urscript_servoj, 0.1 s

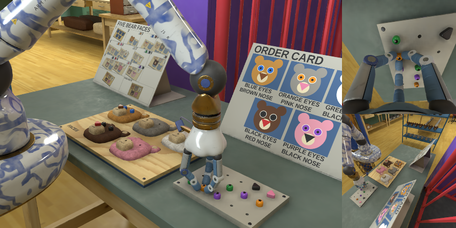R joints 39 41 -13 102 12 38 -21, 374 -352 29, 0 -1 -100, 80 -60 0, 12, tips 0 -14 147, 13 7 147, -12 7 147. Torso joints 579. Base. Camera -158 -793 488, 64 66 -38, 72 -69 0
servoj([0.6724, 0.7094, -0.2182, 1.7858, 0.2177, 0.6657, -0.3623])
rq_move(234)
set_thumb([0.000, -0.014, 0.147])
set_index([0.013, 0.007, 0.147])
set_middle([-0.012, 0.007, 0.147])
set_torso([0.579])
set_base([0.000, 0.000, 0.0000])

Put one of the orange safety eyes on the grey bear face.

servoj([0.6730, 0.7110, -0.2175, 1.7853, 0.2184, 0.6658, -0.3626])
rq_move(255)
set_thumb([0.000, 0.000, 0.139])
set_index([-0.005, -0.003, 0.136])
set_middle([0.006, -0.004, 0.135])
